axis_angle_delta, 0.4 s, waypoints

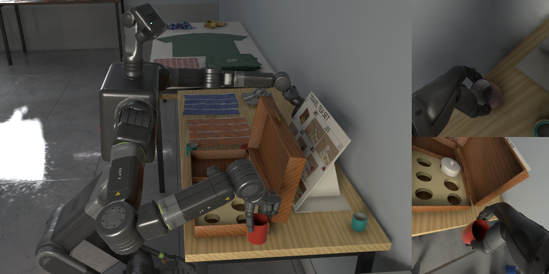R 364 -411 142, 0 0 -100, 64 77 0, 48, tips 14 13 124, 24 76 125, 6 78 126, -10 43 56, -22 42 51. L 701 338 62, 0 0 -100, -99 17 0, 60, tips 15 -9 124, 24 -84 126, 6 -84 125, -10 -40 60, -21 -39 54. Base. Camera 169 -1334 870, 6 89 -45, 100 -7 -1

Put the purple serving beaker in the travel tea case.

right position: 0.0 0.0 0.0; gripper: 3.4; thumb: 0.0 1.8 -0.3; index: -0.1 -0.8 -0.1; middle: 0.0 -1.0 -0.2; ring: 0.0 -0.1 0.0; little: 0.1 0.0 0.0
left position: 0.0 0.0 1.3; gripper: 4.5; thumb: 0.2 -2.7 -0.4; index: -0.1 1.5 -0.1; middle: 0.0 1.3 -0.2; ring: 0.0 -0.1 -0.2; little: 0.0 -0.1 -0.3
